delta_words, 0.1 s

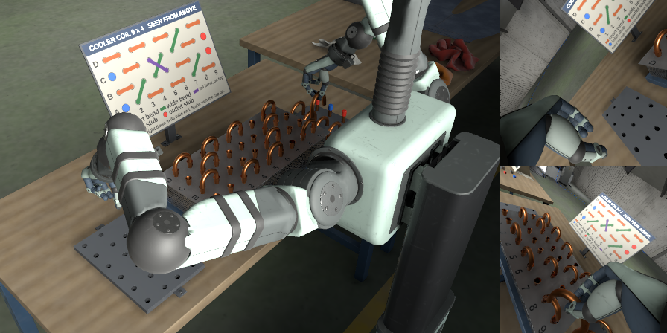R 170 722 1212, -7 98 -18, -93 0 37, 6, tips 14 17 105, 16 36 99, 4 35 95, -8 28 56. L -302 725 798, 0 100 -1, 75 -1 -67, 18, tips 13 -4 104, 16 -35 98, 4 -35 94, -8 -27 57. Base. Camera 1838, 0 63 78, 100 0 0

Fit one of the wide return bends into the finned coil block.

R left 38 up 6 near 37 ccw 5 close 6t500511498i501496498m500497498r500500501 L right 0 close 1t500500500i500500500m500500500r500500500 B500500500
